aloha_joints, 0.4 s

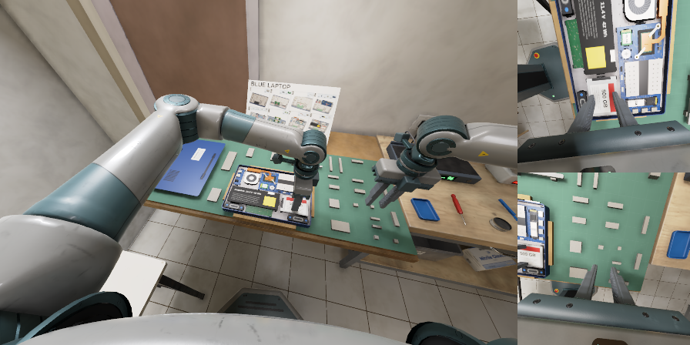R joints 108 67 -114 130 -90 79 -110, 450 -350 116, 0 0 -100, -14 -99 0, 31. L joints 86 3 -99 103 -95 82 5, 473 -104 52, -1 0 -100, 99 -10 -1, 42. Torso joints 728. Base. Camera 134 2 600, 65 5 -76, 8 -100 0
[1.505, 0.056, -1.719, 1.798, -1.666, 1.438, 0.081, 0.33, 1.878, 1.173, -1.996, 2.270, -1.572, 1.386, -1.928, 0.25, 0.728, 0.000, 0.000, 0.000]

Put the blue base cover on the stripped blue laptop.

[1.564, 0.259, -1.664, 1.877, -1.559, 1.471, 0.214, 0.33, 1.842, 1.038, -1.966, 2.258, -1.568, 1.340, -1.807, 0.25, 0.729, 0.000, 0.000, 0.000]
